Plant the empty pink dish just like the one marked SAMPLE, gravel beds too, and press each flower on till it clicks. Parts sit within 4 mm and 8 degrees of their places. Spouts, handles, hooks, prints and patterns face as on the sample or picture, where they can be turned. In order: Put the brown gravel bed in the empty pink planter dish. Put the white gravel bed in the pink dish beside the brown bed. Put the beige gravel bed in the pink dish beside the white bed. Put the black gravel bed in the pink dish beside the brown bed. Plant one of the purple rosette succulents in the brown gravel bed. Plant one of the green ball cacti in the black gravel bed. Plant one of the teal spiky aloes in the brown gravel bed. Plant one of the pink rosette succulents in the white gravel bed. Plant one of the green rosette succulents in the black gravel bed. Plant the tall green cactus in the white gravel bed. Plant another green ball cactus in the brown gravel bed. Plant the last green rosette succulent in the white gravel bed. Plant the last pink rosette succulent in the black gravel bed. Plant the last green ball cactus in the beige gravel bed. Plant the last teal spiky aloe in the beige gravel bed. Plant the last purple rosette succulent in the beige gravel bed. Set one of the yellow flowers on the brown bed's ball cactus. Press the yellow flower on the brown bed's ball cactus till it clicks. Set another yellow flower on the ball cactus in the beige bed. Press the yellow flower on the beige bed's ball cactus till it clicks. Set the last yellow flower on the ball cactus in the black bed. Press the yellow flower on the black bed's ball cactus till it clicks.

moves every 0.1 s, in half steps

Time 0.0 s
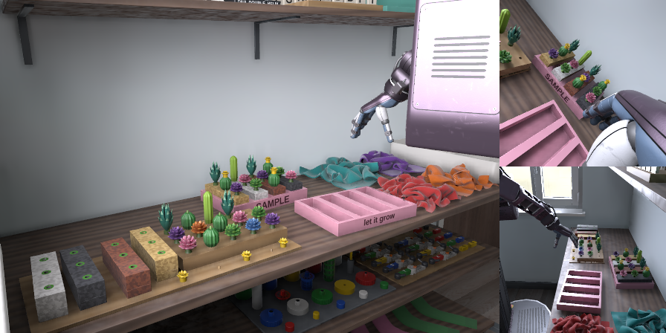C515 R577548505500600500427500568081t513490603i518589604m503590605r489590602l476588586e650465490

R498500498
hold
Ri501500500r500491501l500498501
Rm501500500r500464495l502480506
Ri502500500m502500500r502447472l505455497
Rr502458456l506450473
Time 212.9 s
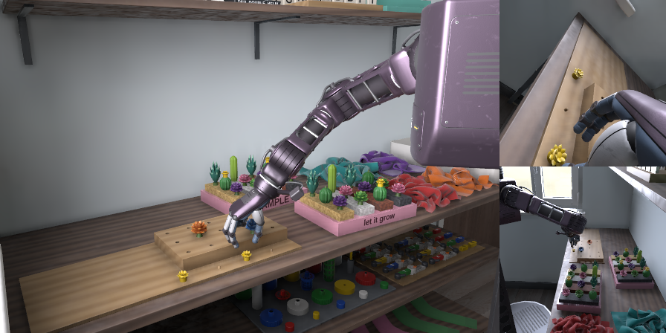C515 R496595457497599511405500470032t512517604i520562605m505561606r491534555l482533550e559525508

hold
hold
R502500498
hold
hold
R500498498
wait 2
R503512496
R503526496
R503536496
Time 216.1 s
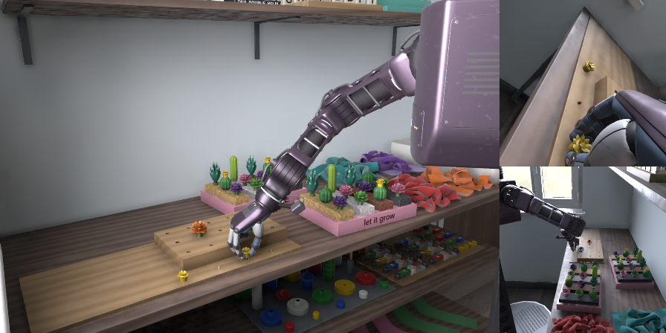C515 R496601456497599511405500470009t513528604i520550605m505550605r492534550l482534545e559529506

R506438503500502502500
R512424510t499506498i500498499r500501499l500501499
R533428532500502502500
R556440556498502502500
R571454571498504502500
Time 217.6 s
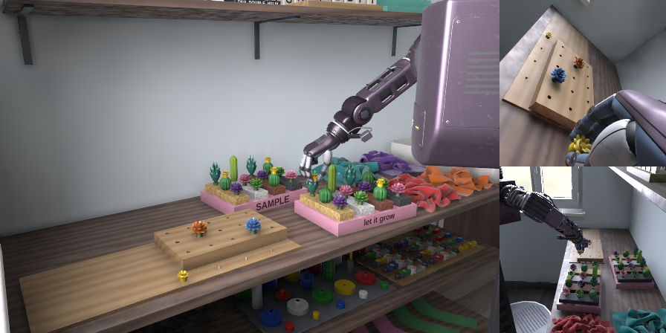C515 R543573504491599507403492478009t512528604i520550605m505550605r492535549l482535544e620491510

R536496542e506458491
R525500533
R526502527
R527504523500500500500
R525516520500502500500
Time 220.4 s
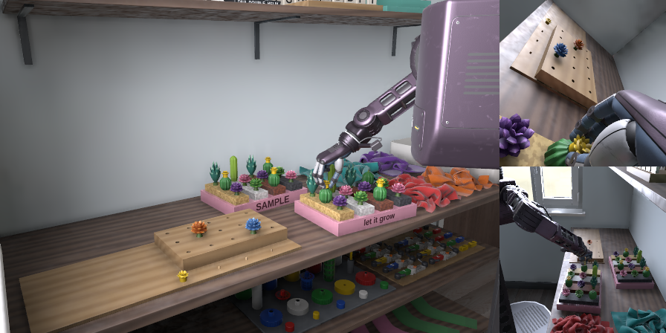C515 R551582515489599503403490479009t512528604i520550605m505550605r492535549l482535544e627498507

Rt499503499i500499500
Rl501499501
hold
R498500498t500502500i500499500m500498500
Rt500501500i500501500m500501500l500501499
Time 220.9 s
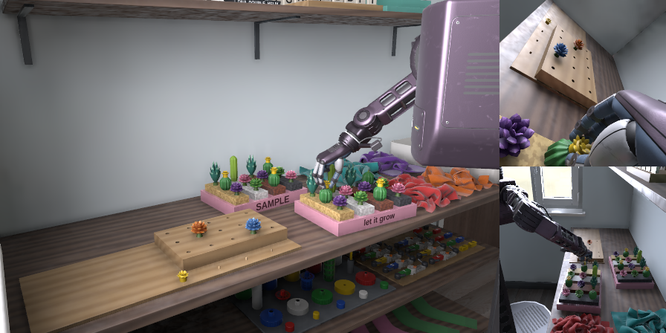C515 R551582515489599503403490479010t512527604i520550605m505550606r492535549l482534545e627498507

R498500498t500498500i500502500m500502500
R498500498t500496500i500505500m500504500
Rt500491500i500509500m500510500r500500502l500499501
Rl500500502
R498492498t501495500l500499504
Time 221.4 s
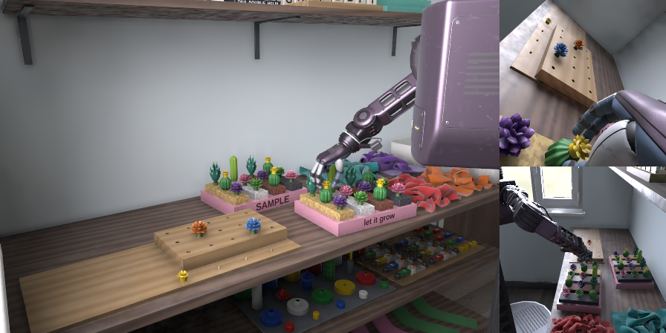C515 R551583515489599503403490479028t512519604i520559605m505560606r492535551l482535545e627499507

R498480498500500498500r500500502
R496470497497500491500
R494468499495498481500i500501500r500500502l500500501
R492476499493498481500l500500501
R494488499496500489500r500500502
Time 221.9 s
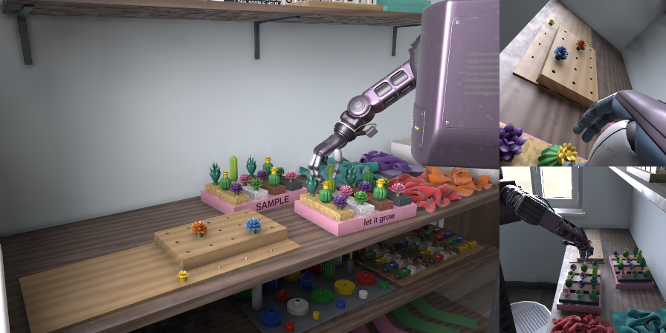C515 R551576515500600500402500479030t513518604i520561605m505561606r492535553l482534549e624493508

hold
hold
Rr500499501l501500501
hold
Rt500504500i500496500m500494499l501499501
R498500498
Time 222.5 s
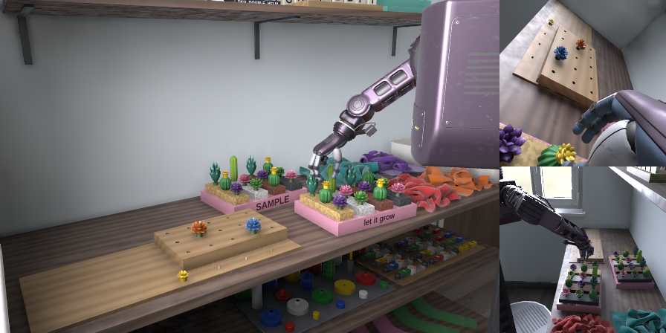C515 R551576515500600500402500479026t513520604i520559605m505558605r492534555l482533550e624493508

R498502498t500504500i500496500m500495499
Rt500503500i500496500m500496500
R498502498t500503500i500496500m500496500
Rt500503500i500496500m500496500
R498502498t500504500i500496500m500496500
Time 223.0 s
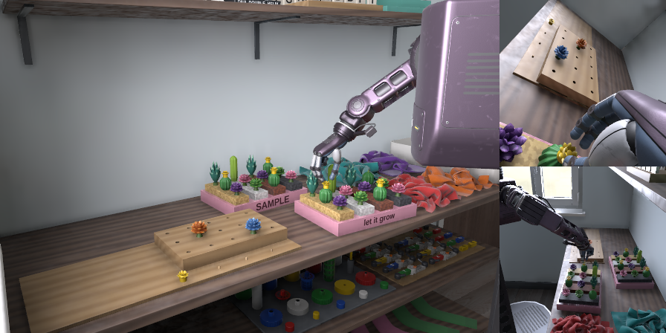C515 R551577515500600500402500479015t513525604i520553605m505551605r492534555l483533550e624493508

Ri500496500m500496500
R498502498t500504500i500496500
R498504498t500504500
R498508498t500501500i499500500m500501500
R498508498t500504498i499498499m500497499
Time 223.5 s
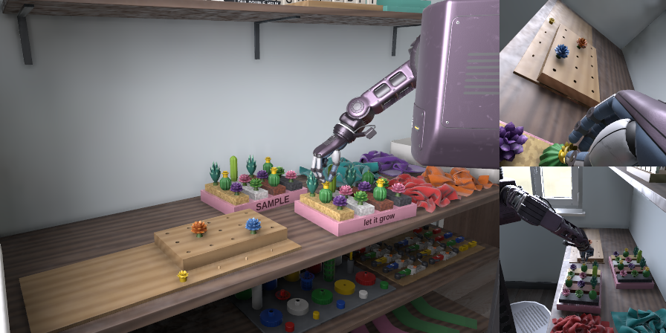C515 R551578515499600500402499479006t513529604i520549605m505548604r492534555l483533550e623493509

R498510498t501510496i499495498m500495498r500500498l500500498
R498514498t501516494i499492497m500492497
R498514498t501509497i499496499m500497499r500500497l500500498
Rt501503500i500498500m500502502l500500498
Rt501502500m500503502r500500498
Rr500501498l500501499
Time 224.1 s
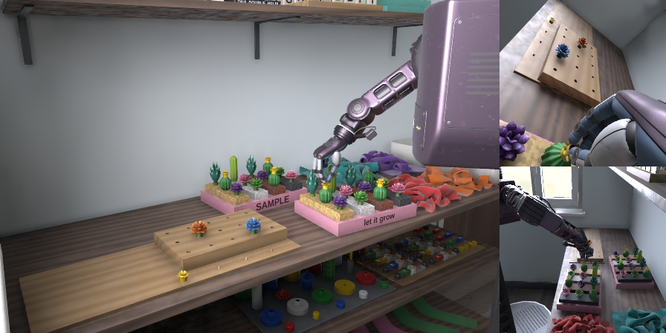C515 R551579515499600500402499479000t512534603i520547605m505542603r492534552l482533547e623494509

hold
R498508498t501501500r500501500
R498484498t501497501i500502500m500506502r500500501l500500501
R493458495t500489502i500509501m500514503r500500502l500499502
R470448473502502500500t500484502i500515501m500516502l500499503
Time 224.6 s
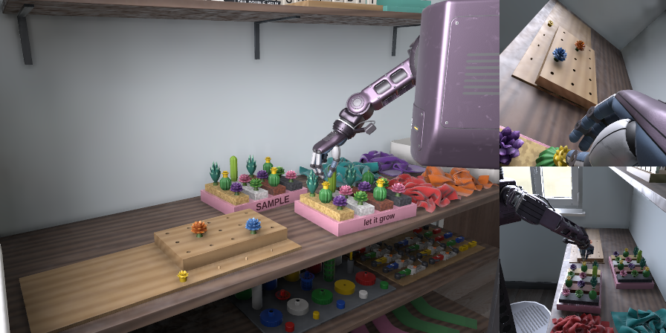C515 R550574515500600500402500479013t513527604i520552605m505552605r492534552l482533548e624492508

R446462448504506499500m500512501r500500502
R425488429502506498500
R415506423500506500500r500500502
R414514421502508500500
R412516420504510501500
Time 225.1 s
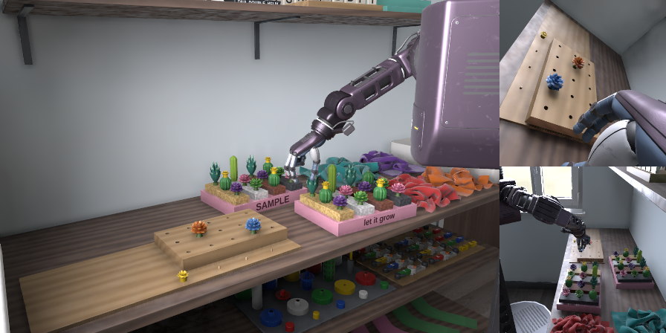C515 R531572497501600502401501485031t513517605i520561606m505561606r492534555l482533550e612495513

R412518420504510503500r500499501
R412518422504510503500
R412518422504510501500
R412520418504510501500
R412520418504510501500
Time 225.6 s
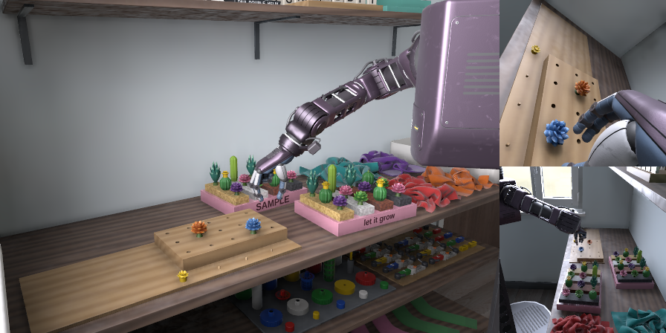C515 R508577477500600505400501493032t513517605i520561606m505561606r492533556l482533550e586513517

R414520421504510501500
R416520421504510501500e385554463
R414520419504510501500
R414518421504508501500
R416518419504508501500
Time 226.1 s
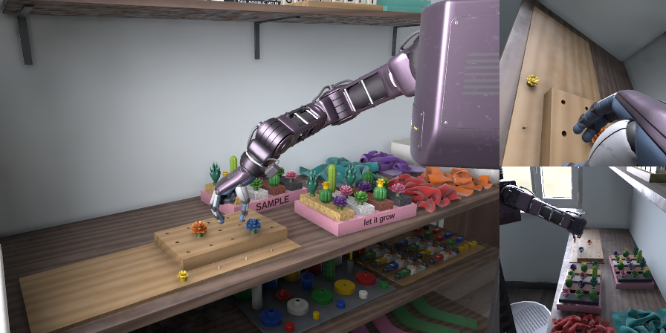C515 R486582457501600508400501502032t513517605i520561606m505561606r492533556l482533550e556527505

R416520419504508503500
R418524421504508503500
R423532426504506501500e424524418
R430538434502506500500
R447540451
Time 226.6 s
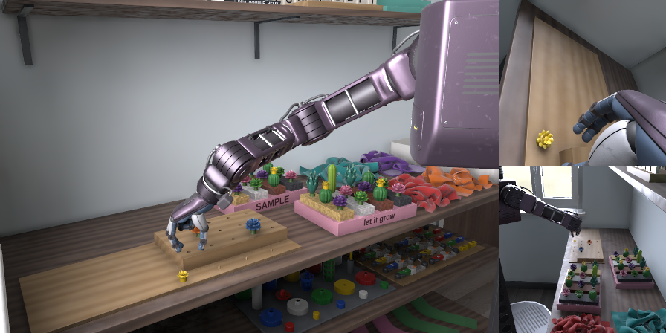C515 R466590438502599511400501509032t513517605i520561606m505561606r492533556l482533550e535535484

R467542468502502502500
R486530486
R497512493
hold
hold
hold
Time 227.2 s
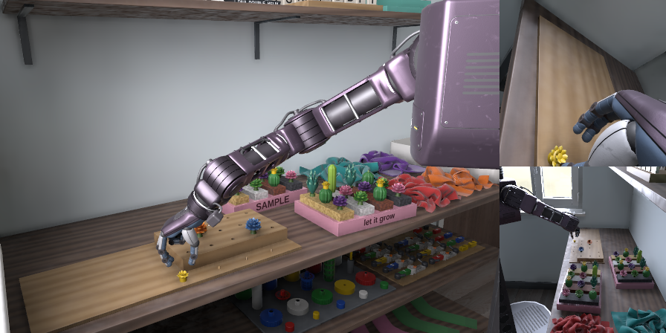C515 R463595435501599511400500509032t513517605i520561606m505561606r492533556l482533550e532538478

hold
R504500499
hold
hold
hold
R501512496
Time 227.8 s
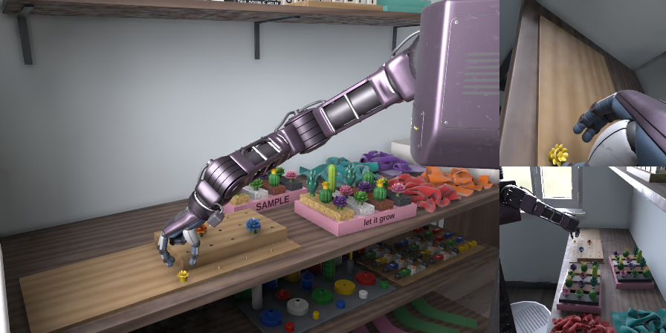C515 R464595436501599511400500509032t513517605i520561606m505561606r492533556l482533550e532539478

R501526496
R501534496
R500534498
R502528498
R502518498
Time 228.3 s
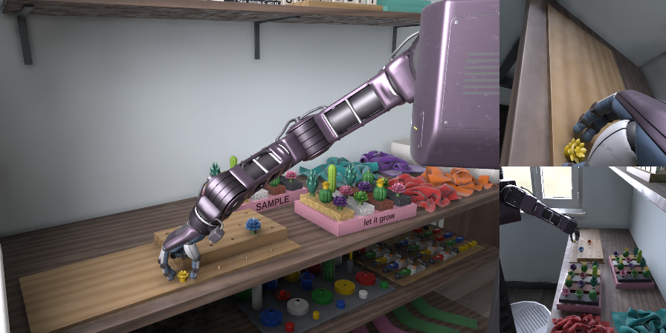C515 R464603435501599511400500509032t513517605i520561606m505561606r492533556l482533550e533542476

R500508498500500500500
R500502498
hold
hold
Rt500512500i500488500m500488500
Rt500506499i500497500m500497499r500500499
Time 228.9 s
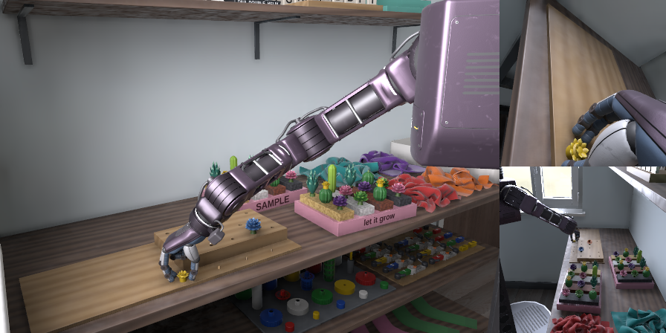C515 R463603435500599511400499509021t513523605i520557606m505555606r492533556l482533550e534542475

Rt500510498i500494499m500495498r500500498l500500498
Rt501509497i499494498m500495498r500500497l501500498
hold
Rt500504499r500500498l501501498
Rr500500498l500500498
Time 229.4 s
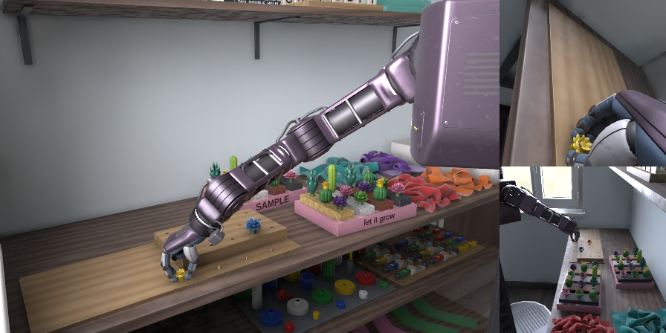C515 R464604435501599511400500509011t513529603i519552605m505552604r492533552l483533547e534543475

Ri500498500r500500498l500500498
Rt500502500i500499500m500499500r500500498l500500498
R500496498t500503500r500501499l500501499
R500480498t500504499
R502460500t500503499r499501499e493478515
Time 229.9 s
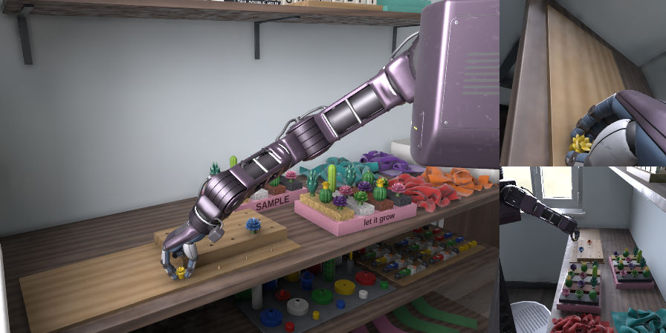C515 R464601435501599511400500509011t513529604i520553605m505552605r492534550l482534545e533542476

R513440508i500498500m500498499e499470532
R527434521500502500500r500501500e512470547
R550442543e534474564
R569456560t500504499m500498499e554476578
R580468570500502502500t500505499m500497499r500500499e570478581
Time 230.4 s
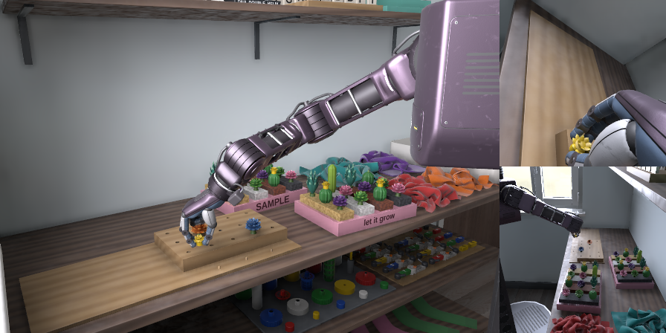C515 R475588446500599511400499510011t513529604i520552605m505552605r492535550l482534545e539535489

R583474573i500497499e580478578
R583480573l500500499e584474571
R583482573t500505499e588468565
R583482573500502500500r500501499e595464560
R583482573500502502500e599458553
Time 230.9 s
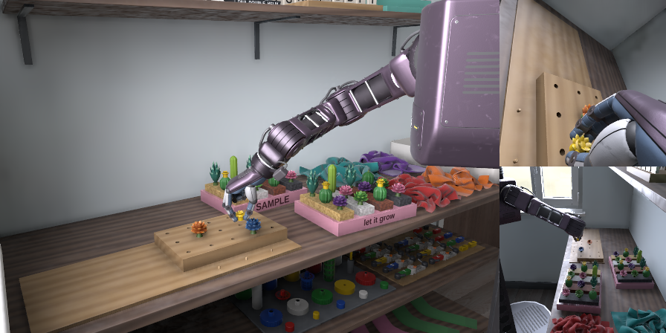C515 R496583465499599511401498511010t513529604i520552605m505552605r492535548l482534544e561528507

R583482573e604450548
R583482573500502500500
R583482573500502500500
R582482570500502502500t500504499i499499500r499500501l500500501
R583482573
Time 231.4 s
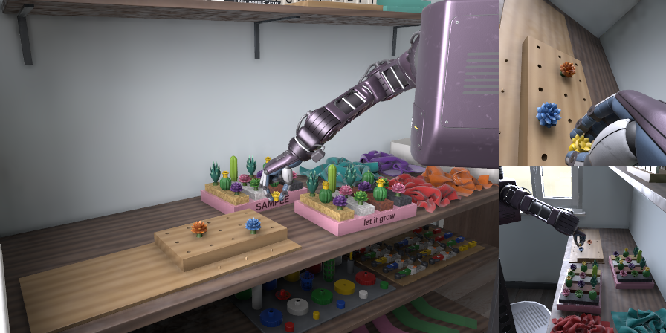C515 R517578484497599510401496513010t513529604i520552605m505552605r491536549l482534544e589513516

R581482572500502502500r500499501
R581482572i500498499
R581482572502502500500
R581482574502502500500
R581482574500502502500
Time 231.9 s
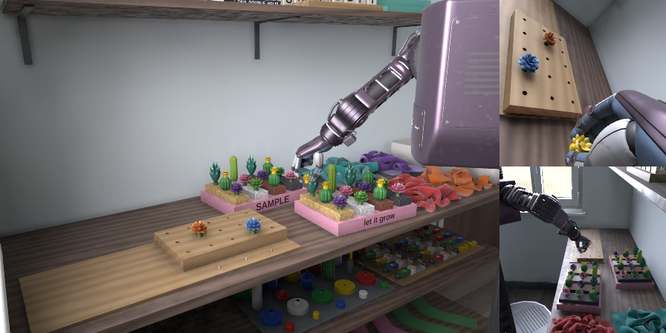C515 R538574504496599511401495514010t513529604i520552605m505552605r492535549l482534545e613493513

R581482572
R581482572500502500500
R581482574500502500500t501504499
R579482572500502502500
R581482572500502502500t501505499
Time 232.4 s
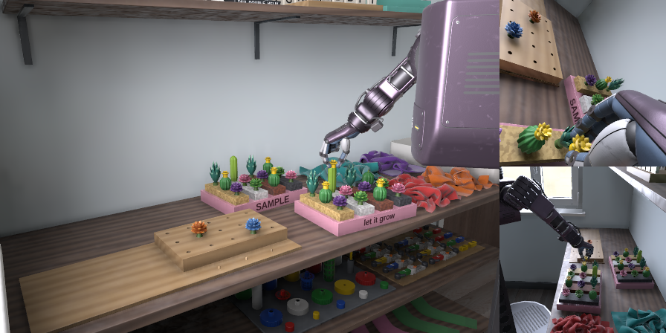C515 R559569523495599510401493516010t513529604i520552605m505552605r492535549l482534545e626478504

R581482574t500504499
R581484574500502500500t500505499
R581486574t500505498i500497500
R579492572500502502500t500506498m500496499
R579504572r500501499
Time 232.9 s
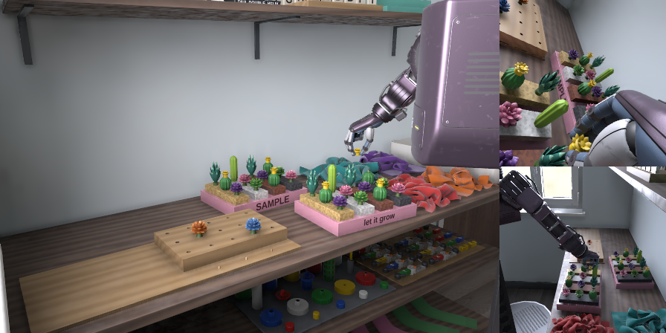C515 R580566543494599510402492517010t514530604i520552606m505552605r492535549l482534545e631474499

R570524564502502500500i499497499l500500499
R558542554
R537550535
R517548517500500500500
R504530503
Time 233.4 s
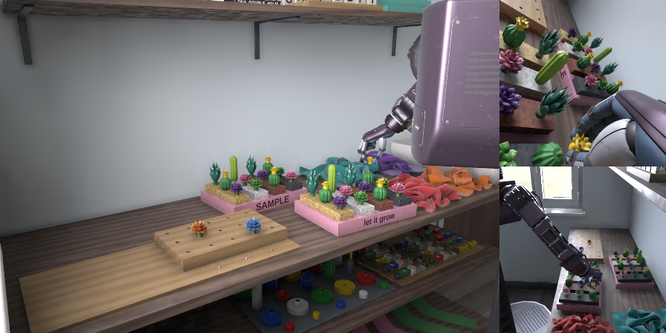C515 R592577553493599510402491517010t514530604i520552605m505551605r492536549l482534544e630485503

Rt500503499i500498500m500498499
Rl501500501
Rr500499501
Rt500504499
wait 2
R496498499
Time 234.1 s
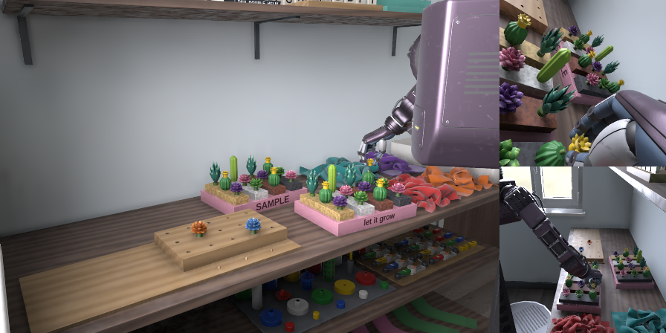C515 R591577553493599510402492517010t513529604i520552606m505552605r492535550l482534545e630486504

hold
R496500497
hold
hold
hold
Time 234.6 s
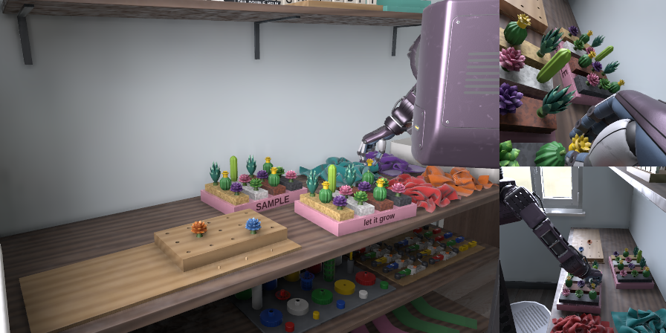C515 R591577553493599510402492517010t513529604i520552606m505552605r492535550l482534545e630486504

R501506496488500502500
R503516492477500504500
R500516498477500504500
R495510503485500504500
R493506503491500503500
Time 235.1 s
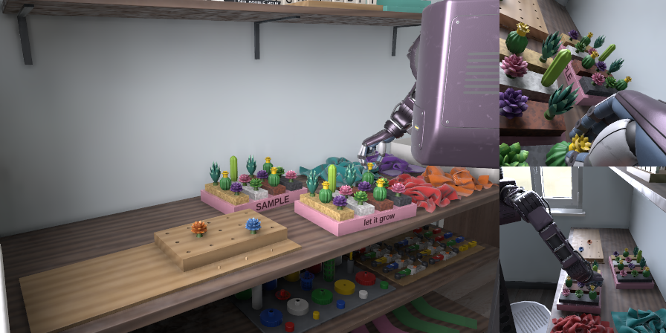C515 R591580552490599496402491519010t513529604i520552606m505552605r492535550l482534545e625490507

R494506501
R493504503
R495504503
R498504500
R498506498
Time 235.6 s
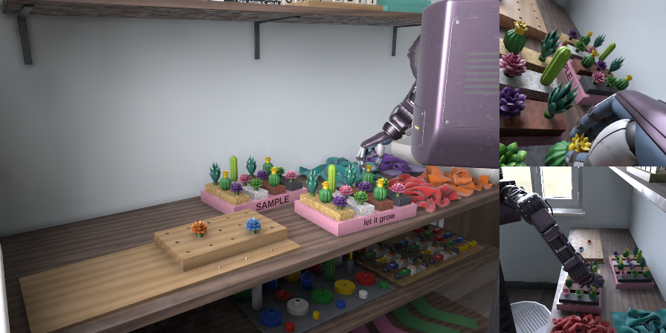C515 R591582553490599495402491519010t513529604i520552606m505552605r492535550l482534545e624492508

R499504496
hold
hold
hold
Rt500502500i500499500m500499500
R498500498t499500500i500499500m500499500
